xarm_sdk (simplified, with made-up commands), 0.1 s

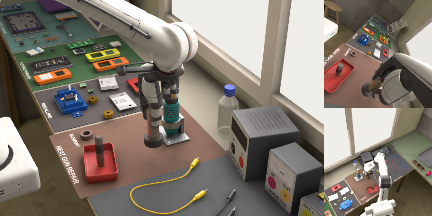R 481 -175 144, 1 -1 -100, 26 96 0, 21, tips 22 44 176, 34 86 178, 9 85 178, -14 59 81, -31 59 73. Camera -26 -1165 844, 41 75 -52, 88 -48 -1
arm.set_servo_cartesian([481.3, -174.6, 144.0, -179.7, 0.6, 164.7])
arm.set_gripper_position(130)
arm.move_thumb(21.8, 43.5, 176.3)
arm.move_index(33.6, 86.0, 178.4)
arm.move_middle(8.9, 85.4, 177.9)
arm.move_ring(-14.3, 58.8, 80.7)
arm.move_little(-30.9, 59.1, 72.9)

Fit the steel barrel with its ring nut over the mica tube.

arm.set_servo_cartesian([480.9, -175.1, 185.4, -179.8, 0.2, 164.8])
arm.set_gripper_position(34)
arm.move_thumb(23.8, 68.5, 168.3)
arm.move_index(31.6, 72.0, 173.4)
arm.move_middle(8.1, 73.6, 172.9)
arm.move_ring(-14.2, 60.0, 80.4)
arm.move_little(-30.2, 58.9, 72.2)
